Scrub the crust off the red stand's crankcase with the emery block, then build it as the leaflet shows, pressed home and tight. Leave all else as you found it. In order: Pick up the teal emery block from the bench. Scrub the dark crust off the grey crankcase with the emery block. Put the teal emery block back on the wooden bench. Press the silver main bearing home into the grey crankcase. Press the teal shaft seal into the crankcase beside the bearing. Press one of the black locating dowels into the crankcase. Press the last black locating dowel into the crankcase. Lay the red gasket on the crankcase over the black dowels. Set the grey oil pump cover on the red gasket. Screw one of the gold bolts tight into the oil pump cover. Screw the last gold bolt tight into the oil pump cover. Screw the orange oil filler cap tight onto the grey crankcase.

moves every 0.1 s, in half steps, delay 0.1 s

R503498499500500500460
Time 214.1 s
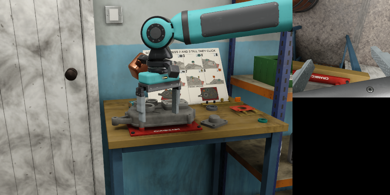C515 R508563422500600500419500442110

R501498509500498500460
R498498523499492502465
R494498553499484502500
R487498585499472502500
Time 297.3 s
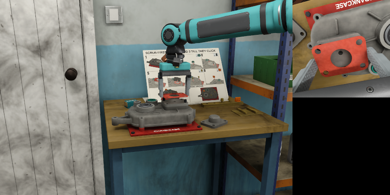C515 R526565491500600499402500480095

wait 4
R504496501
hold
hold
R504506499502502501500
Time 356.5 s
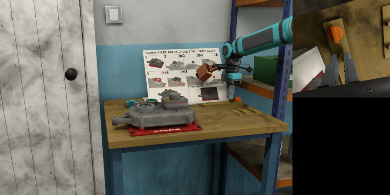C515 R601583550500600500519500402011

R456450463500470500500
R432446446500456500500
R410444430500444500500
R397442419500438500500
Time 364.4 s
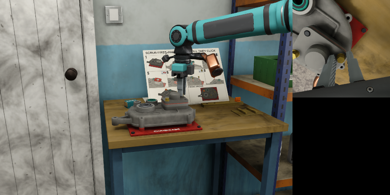C515 R535566499500600500548500588021

R503496499500408500500
R501496498500370500500
R501496498502348501500
R501498498502342501500
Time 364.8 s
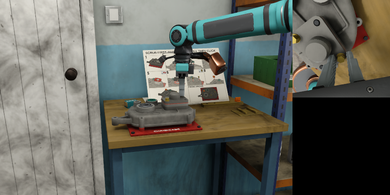C515 R535566499500600500506500600021

R503498499502338501500
R503498499502338501500
R502496501502338501500
R502496501502338501500
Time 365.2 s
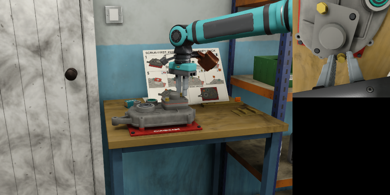C515 R535566499500600499430500572021

R503496499502338501500
R503498499502338501500
R501498498502338501500
R501498498502338501500
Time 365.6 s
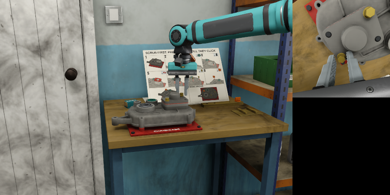C515 R535566499500600500400500496021

R501496498501340503500
R503496499501338503500
R503496499499338502500
R503498499500338500500
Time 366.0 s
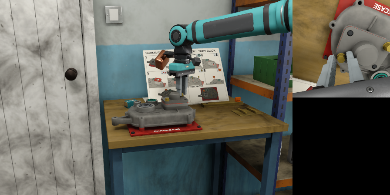C515 R535566499500600500445500417021

R503498499500338500500
R503498499500338500500
R503496499500338500500
R502498501500340500500
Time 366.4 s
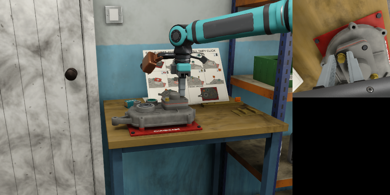C515 R535566499500600500515500401021

R500498500500340500500
R503498499500340500500
R503498499500342500500
R503496499500360500500
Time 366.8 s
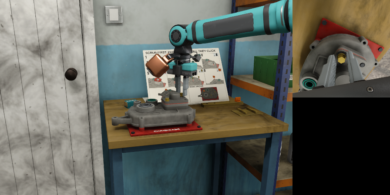C515 R535566499500600500588500453021

R503496499500386500500
R501498498500426500500
R501498498
hold
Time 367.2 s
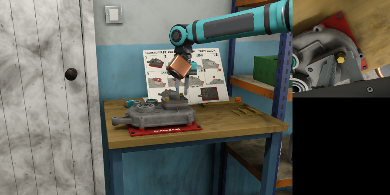C515 R535566499500600500600500500021

hold
hold
R503498499500500500478
hold
